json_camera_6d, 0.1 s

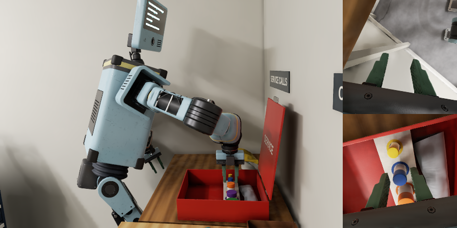R 248 273 1117, 6 98 17, 98 -3 -19, 36. L -74 331 1600, 47 88 7, -87 48 -13, 39. Base. Camera 1285, -6 -99 -16
{"right": {"position": [0.248, 0.273, 1.117], "rotation": [0.179, -0.183, 0.967, 0.982, -0.028, -0.187], "gripper": 0.036}, "left": {"position": [-0.074, 0.331, 1.600], "rotation": [0.147, 0.000, -0.989, -0.870, 0.476, -0.129], "gripper": 0.039}, "base": [0.000, 0.000, 0.000]}

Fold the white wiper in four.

{"right": {"position": [0.246, 0.254, 1.115], "rotation": [0.180, -0.174, 0.968, 0.982, -0.030, -0.188], "gripper": 0.036}, "left": {"position": [-0.070, 0.313, 1.589], "rotation": [0.146, -0.009, -0.989, -0.870, 0.475, -0.133], "gripper": 0.039}, "base": [0.000, 0.000, 0.000]}
